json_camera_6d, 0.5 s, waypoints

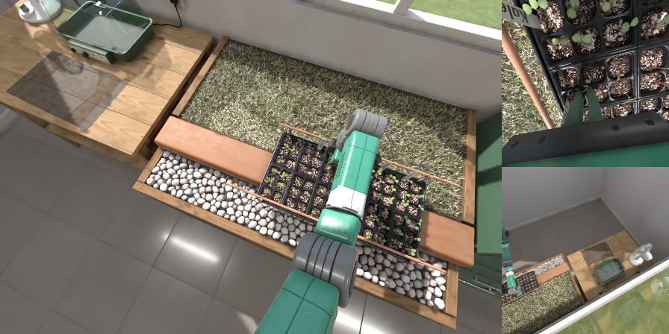R 283 -19 719, 0 36 93, -38 86 -33, 9. Base. Camera 725, 0 -36 -93
{"arm": {"position": [0.283, -0.019, 0.719], "rotation": [0.923, 0.359, -0.137, -0.384, 0.861, -0.334], "gripper": 0.009}, "base": [0.000, 0.000, 0.000]}

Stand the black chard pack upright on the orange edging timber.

{"arm": {"position": [0.284, -0.019, 0.719], "rotation": [0.923, 0.357, -0.143, -0.384, 0.862, -0.330], "gripper": 0.000}, "base": [0.000, -0.001, 0.000]}
